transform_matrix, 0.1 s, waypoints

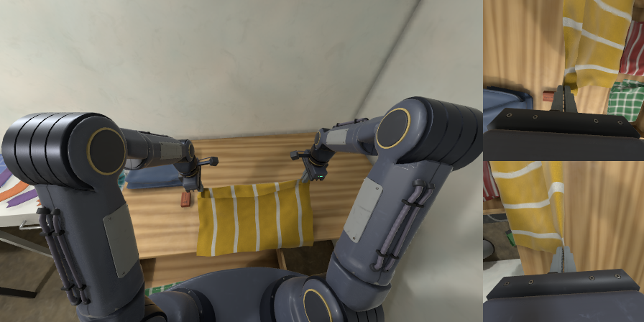R 476 -304 975, 5 7 -100, 100 1 5, 2. L 475 111 975, 6 -11 -99, -100 0 -6, 2. Base. Head -6 49. Camera 67 -9 1596, 65 -6 -76, -10 -100 0
right matrix: -0.009 0.998 0.054 0.476 0.997 0.005 0.071 -0.304 0.071 0.055 -0.996 0.975; gripper: 0.002
left matrix: -0.006 -0.998 0.058 0.475 -0.994 0.000 -0.107 0.111 0.107 -0.058 -0.993 0.975; gripper: 0.002
base: 0.000 0.000 0.000
head: -0.099 0.851

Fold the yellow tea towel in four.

right matrix: -0.007 1.000 0.016 0.492 0.997 0.005 0.072 -0.305 0.072 0.017 -0.997 0.968; gripper: 0.001
left matrix: 0.001 -1.000 0.016 0.490 -0.995 -0.003 -0.103 0.111 0.103 -0.016 -0.995 0.967; gripper: 0.000
base: -0.001 0.000 0.000
head: -0.105 0.851
